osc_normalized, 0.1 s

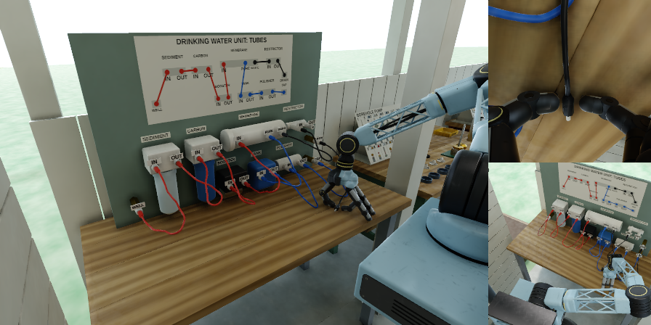R 513 -283 3, -3 12 -99, -97 -24 0, 24, tips 0 -25 157, 30 125 157, 0 23 159, -30 125 157. Base. Camera 8 627 636, 71 -58 -39, -64 -76 -3

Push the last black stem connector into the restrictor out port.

[0.000, 0.000, 0.000, 0.000, 0.000, 0.000, 0.70, 0.000, 0.021, 0.000, 0.000, -0.009, 0.009, 0.000, -0.015, 0.002, 0.000, 0.000, 0.000, 0.000, 0.000, 0.000]
